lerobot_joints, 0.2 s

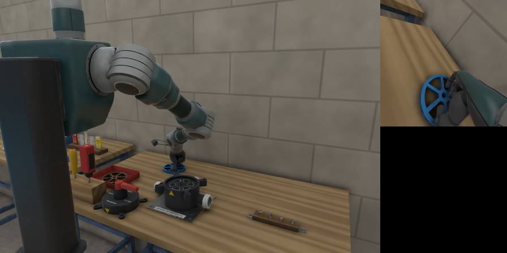R joints 55 20 -85 58 39 -35 42, 654 -35 2, -1 1 -100, 96 29 -1, 30, tips 16 16 107, 16 77 107, 6 44 74, -10 41 66, -22 39 60. Torso joints 841. Base. Camera -512 -499 538, 92 30 -24, 30 -95 -1
{"j1.pos": 54.7, "j2.pos": 19.6, "j3.pos": -84.9, "j4.pos": 57.6, "j5.pos": 39.3, "j6.pos": -35.3, "j7.pos": 42.0, "grip.pos": 31, "thumb_x.pos": 15.9, "thumb_y.pos": 15.9, "thumb_z.pos": 106.9, "index_x.pos": 16.1, "index_y.pos": 77.4, "index_z.pos": 107.5, "middle_x.pos": 6.3, "middle_y.pos": 43.8, "middle_z.pos": 74.2, "ring_x.pos": -9.9, "ring_y.pos": 40.6, "ring_z.pos": 65.6, "little_x.pos": -21.7, "little_y.pos": 38.8, "little_z.pos": 59.6, "t1.pos": 840.5, "forward.pos": 0.0, "left.pos": 0.0, "turn_left.pos": 0.0}

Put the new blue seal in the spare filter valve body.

{"j1.pos": 54.7, "j2.pos": 19.6, "j3.pos": -84.9, "j4.pos": 57.7, "j5.pos": 39.2, "j6.pos": -35.4, "j7.pos": 42.1, "grip.pos": 24, "thumb_x.pos": 16.9, "thumb_y.pos": 20.9, "thumb_z.pos": 105.9, "index_x.pos": 17.1, "index_y.pos": 72.4, "index_z.pos": 107.5, "middle_x.pos": 6.3, "middle_y.pos": 43.7, "middle_z.pos": 73.8, "ring_x.pos": -9.9, "ring_y.pos": 40.6, "ring_z.pos": 65.2, "little_x.pos": -21.2, "little_y.pos": 39.0, "little_z.pos": 58.9, "t1.pos": 840.5, "forward.pos": -0.1, "left.pos": 0.1, "turn_left.pos": 0.0}
